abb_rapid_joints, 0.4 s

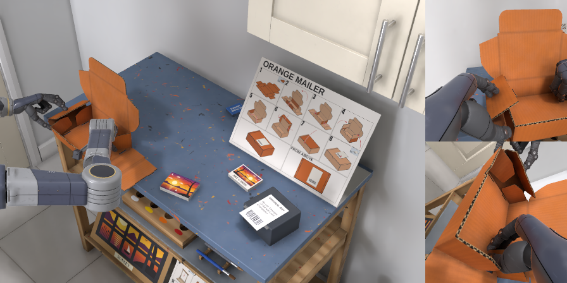R joints 34 78 -103 78 84 -30 -40, 594 -70 801, 41 -7 -91, 23 97 3, 0, tips 16 38 125, 23 53 126, 6 50 123, -10 43 56, -22 42 51. L joints 38 5 -28 103 50 -51 -9, 535 137 846, 37 -61 -70, -91 -8 -41, 64, tips 15 -13 127, 23 -91 127, 6 -92 125, -10 -40 63, -21 -40 57. Torso joints 506. Base. Camera -202 -1172 2039, 56 48 -68, 65 -76 0
T_ROB_R: MoveAbsJ [34.5,77.9,-103.2,78.1,83.8,-30.3,-40.4], vmax, fine, tool0;
T_ROB_R: g_MoveTo 0.0;
T_ROB_R: Set_thumb [16.4,38.1,125.3];
T_ROB_R: Set_index [23.0,52.9,125.8];
T_ROB_R: Set_middle [5.8,49.7,123.5];
T_ROB_R: Set_ring [-10.0,42.6,55.8];
T_ROB_R: Set_little [-21.9,41.6,50.6];
T_ROB_L: MoveAbsJ [37.8,5.3,-28.1,102.8,49.8,-50.7,-9.2], vmax, fine, tool0;
T_ROB_L: g_MoveTo 63.7;
T_ROB_L: Set_thumb [15.2,-13.0,126.6];
T_ROB_L: Set_index [23.0,-91.5,127.4];
T_ROB_L: Set_middle [6.5,-92.1,125.1];
T_ROB_L: Set_ring [-10.0,-40.3,63.3];
T_ROB_L: Set_little [-21.3,-39.5,57.2];
Set_torso [506.4];
Set_base [0.0,0.0,0.0];

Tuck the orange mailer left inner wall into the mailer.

T_ROB_R: MoveAbsJ [33.9,76.9,-103.9,76.5,84.0,-30.4,-41.7], vmax, fine, tool0;
T_ROB_R: Set_thumb [16.0,56.4,118.7];
T_ROB_R: Set_index [21.5,44.1,122.5];
T_ROB_R: Set_middle [6.2,47.5,122.7];
T_ROB_R: Set_ring [-10.5,42.1,56.4];
T_ROB_R: Set_little [-21.1,40.8,51.2];
T_ROB_L: MoveAbsJ [35.1,5.2,-29.7,103.8,45.0,-49.1,-3.0], vmax, fine, tool0;
T_ROB_L: g_MoveTo 94.3;
T_ROB_L: Set_thumb [15.9,12.7,122.4];
T_ROB_L: Set_index [23.7,-97.8,125.6];
T_ROB_L: Set_middle [5.8,-100.9,125.0];
T_ROB_L: Set_ring [-9.9,-40.7,65.0];
T_ROB_L: Set_little [-21.3,-39.5,58.4];
Set_torso [505.6];
Set_base [0.0,0.1,0.0];
